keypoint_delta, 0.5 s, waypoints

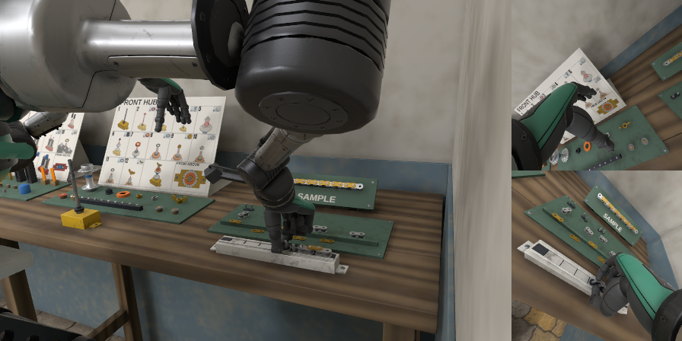R 32 349 667, 0 100 0, 42 0 91, 3, tips 17 34 107, 18 58 108, 7 45 63, -10 42 56, -22 42 51. L -218 147 989, 0 100 0, -43 0 -90, 96, tips 15 12 123, 21 -106 124, 4 -106 125, -13 -107 122, -28 -104 102. Base. Camera 370, -2 28 96, 100 6 0

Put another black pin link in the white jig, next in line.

R500501500498500495503500504t500496500i500504500m500499500r500500500l500500500 L500500500 B500500500
